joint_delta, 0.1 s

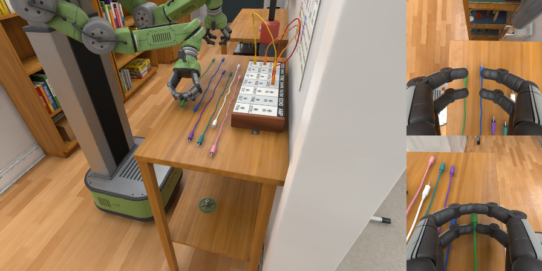R joints -36 -18 57 52 72 150 -42, 412 -161 797, 6 -76 -65, -100 -8 0, 0, tips 19 -5 131, 18 4 132, -18 9 130, -18 -9 130. L joints -2 -21 53 85 37 -153 -126, 426 293 852, -1 42 -91, 100 1 0, 17, tips 18 16 130, 18 -17 130, -18 -16 131, -18 16 130. Torso joints 674. Base. Camera 687 -801 1183, -25 75 -61, 96 28 -4

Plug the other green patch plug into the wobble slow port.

R527480519550558492476500t500519484i500470473m500473478r500527478 L500500500500500500500499t500500500i500500500m500500500r500499500 B500500500
